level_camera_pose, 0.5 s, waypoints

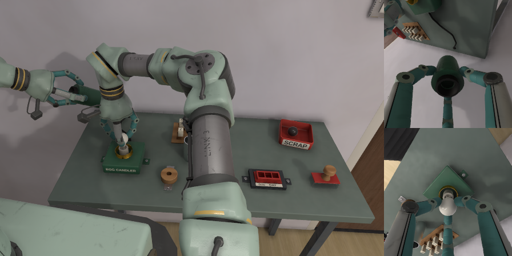R -186 541 589, 2 100 -1, -19 1 98, 29, tips 0 -22 146, 19 11 146, -20 11 146. L -338 478 715, 66 57 49, -63 77 -6, 52, tips 0 34 146, 30 -17 146, -29 -17 146. Camera 641, 3 64 76, 100 -4 0
R453635397502600499481501598029t500500500i500500500m500500500 L416620429566557549437577494052t500500500i500500500m500500500

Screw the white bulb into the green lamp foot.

R453636397502600499481501598014t500514493i482489491m518489490 L415619429566557549437577494037t501475490i470519485m529517485
